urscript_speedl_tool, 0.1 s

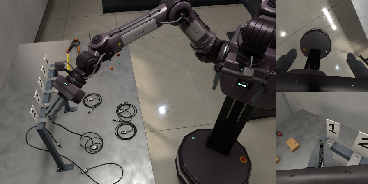R -295 572 465, -58 50 -64, -74 0 67, 6. L 301 497 486, 0 100 0, -87 0 49, 110. Camera 909, -1 72 70, 100 1 0

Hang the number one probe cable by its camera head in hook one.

speedl(in_tool([0.000, 0.000, 0.000, 0.00, 0.00, 0.00]), a=5) # right
rq_move(204) # right
speedl(in_tool([0.000, 0.000, 0.000, 0.00, 0.00, 0.00]), a=5) # left
rq_move(0) # left
